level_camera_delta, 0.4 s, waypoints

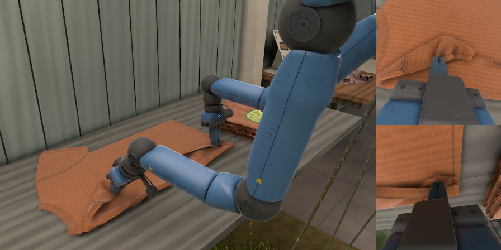R 107 625 1186, 10 99 -10, 69 0 72, 4. L -211 617 872, -44 79 42, 69 0 72, 3. Base. Camera 652, 0 42 91, 100 0 0

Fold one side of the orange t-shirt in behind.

R507486495500500500502 L506464490499500499499 B500500500
